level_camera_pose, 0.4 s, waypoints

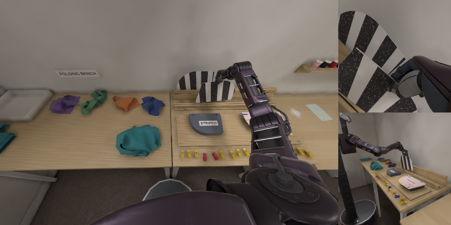R 301 449 563, 7 99 13, -13 -12 98, 0, tips 12 35 104, 19 45 105, 6 44 105, -8 35 47, -18 35 42. Base. Head -12 53. Camera 672, 0 80 60, 100 0 0
R575612391507599513487488598000t500500500i500500500m500500500r500500500l500500500 B500500500 E500500

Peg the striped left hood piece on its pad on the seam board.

R576607381541588523450501586000t505534479i497483491m498481487 E501500
